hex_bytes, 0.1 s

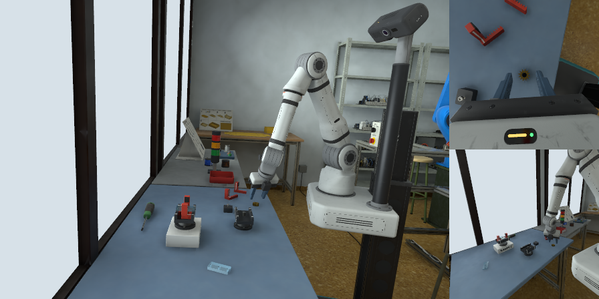R 165 421 1246, -15 88 46, 95 0 30, 46. Base. Camera 469, 1 18 98, 100 -6 0

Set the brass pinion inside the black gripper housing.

7F87FC8217F97FF80E94F800800800
